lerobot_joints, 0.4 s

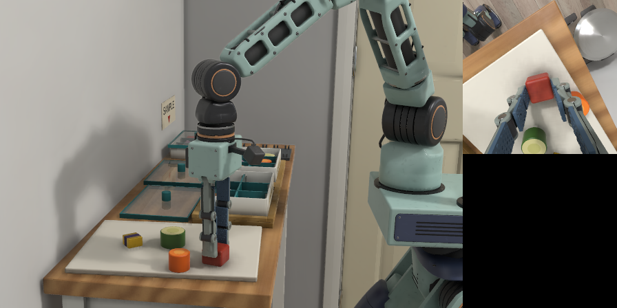R joints -53 30 -20 99 13 53 47, 425 305 54, -1 0 -100, 33 95 0, 38. Torso joints 325. Base. Camera 333 1313 459, 6 -97 -24, -100 -7 1
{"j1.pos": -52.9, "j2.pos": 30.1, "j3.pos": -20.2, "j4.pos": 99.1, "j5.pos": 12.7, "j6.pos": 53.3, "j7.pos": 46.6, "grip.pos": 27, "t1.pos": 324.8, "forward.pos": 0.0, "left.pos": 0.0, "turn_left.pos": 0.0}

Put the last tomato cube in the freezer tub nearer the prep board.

{"j1.pos": -53.1, "j2.pos": 26.5, "j3.pos": -20.9, "j4.pos": 97.4, "j5.pos": 11.0, "j6.pos": 58.4, "j7.pos": 47.2, "grip.pos": 24, "t1.pos": 324.9, "forward.pos": 0.0, "left.pos": 0.0, "turn_left.pos": 0.0}
